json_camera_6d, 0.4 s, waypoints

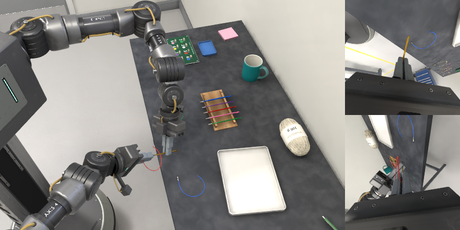R -79 135 1086, 65 -6 75, -56 64 53, 3. L -19 123 1153, -6 93 36, 74 28 -61, 3. Camera 1081, -3 -62 -78
{"right": {"position": [-0.079, 0.135, 1.086], "rotation": [0.511, 0.770, -0.382, -0.558, 0.636, 0.533], "gripper": 0.003}, "left": {"position": [-0.019, 0.123, 1.153], "rotation": [0.672, -0.227, 0.704, 0.738, 0.284, -0.612], "gripper": 0.003}}

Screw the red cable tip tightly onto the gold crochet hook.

{"right": {"position": [-0.079, 0.136, 1.086], "rotation": [0.511, 0.770, -0.382, -0.557, 0.635, 0.535], "gripper": 0.000}, "left": {"position": [-0.018, 0.123, 1.153], "rotation": [0.672, -0.228, 0.704, 0.738, 0.284, -0.612], "gripper": 0.000}}
